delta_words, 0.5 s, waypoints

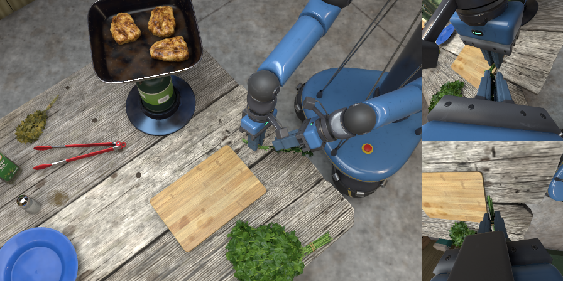R 85 1104 476, -4 97 -25, 69 21 69, 12. L 148 1069 462, -80 60 -1, 39 53 75, 13. Camera 1203, -3 91 40, 100 4 0

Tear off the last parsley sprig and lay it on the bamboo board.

R down 4 tipaway 0 close 2 L left 2 up 10 away 3 tipaway 4 cw 3 tipleft 8 close 4
